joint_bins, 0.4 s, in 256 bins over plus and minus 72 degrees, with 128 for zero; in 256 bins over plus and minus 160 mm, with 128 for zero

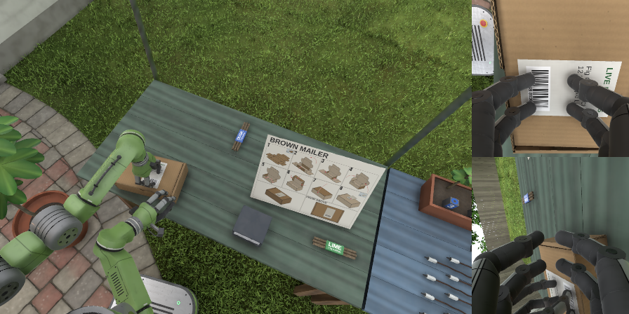R joints -46 -54 75 73 -34 -84 -82, 473 -82 127, 83 -30 -47, -44 16 -88, 11, tips 19 -14 147, 18 13 147, -18 14 147, -18 -13 146. L joints -20 9 57 38 47 -130 -113, 554 29 91, 2 0 -100, 100 1 2, 34, tips 19 26 147, 18 -24 147, -18 -24 147, -18 27 147. Torso joints 775. Base. Camera 198 -378 1079, 47 9 -88, 25 -97 3

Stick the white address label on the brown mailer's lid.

128 128 128 128 128 128 128 29 128 126 128 128 130 128 128 130 128 128 126 129 128 128 129 128 129 127 129 66 128 128 128 128 128 128 128 128 128 128 127 128 128 128 128 128
